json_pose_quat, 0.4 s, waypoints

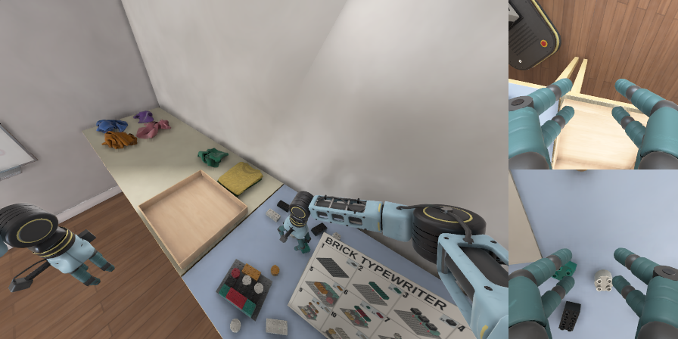R 470 -163 61, -1 0 -100, 71 71 0, 45, tips 18 -31 131, 19 30 131, -19 31 131, -19 -31 131. L 328 420 218, 0 -1 -100, 53 85 -1, 46, tips 18 31 131, 19 -31 131, -19 -31 131, -19 31 131. Base. Camera 137 -1 738, 74 -2 -67, -3 -100 0
{"right": {"position": [0.470, -0.163, 0.061], "rotation": [0.003, -0.383, -0.924, 0.000], "gripper": 0.045, "thumb": [0.018, -0.031, 0.131], "index": [0.019, 0.030, 0.131], "middle": [-0.019, 0.031, 0.131], "ring": [-0.019, -0.031, 0.131]}, "left": {"position": [0.328, 0.420, 0.218], "rotation": [0.002, 0.275, 0.961, -0.003], "gripper": 0.046, "thumb": [0.018, 0.031, 0.131], "index": [0.019, -0.031, 0.131], "middle": [-0.019, -0.031, 0.131], "ring": [-0.019, 0.031, 0.131]}, "base": [0.000, 0.000, 0.000]}

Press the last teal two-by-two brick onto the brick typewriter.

{"right": {"position": [0.462, -0.235, 0.055], "rotation": [0.004, -0.588, -0.809, 0.000], "gripper": 0.046, "index": [0.019, 0.031, 0.130], "ring": [-0.019, -0.030, 0.131]}, "left": {"thumb": [0.018, 0.032, 0.131], "index": [0.019, -0.030, 0.131]}}
